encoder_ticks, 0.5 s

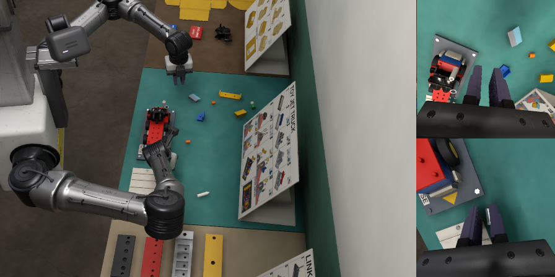R joints 98 30 -118 125 62 -43 41, 416 -25 848, 20 43 -88, 91 -41 0, 16. L joints 99 55 -98 108 94 -87 -34, 500 280 950, 0 0 -100, 100 4 0, 16. Torso joints 247. Base. Camera 334 -1005 2194, 14 62 -78, 99 -16 5
3161,2387,702,3467,2748,1557,2518,16,3170,2669,928,3280,3119,1056,1657,16,247,0,0,2048

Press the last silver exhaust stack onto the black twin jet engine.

3124,2384,694,3444,2712,1566,2517,16,3169,2668,928,3280,3119,1056,1657,16,247,0,0,2048
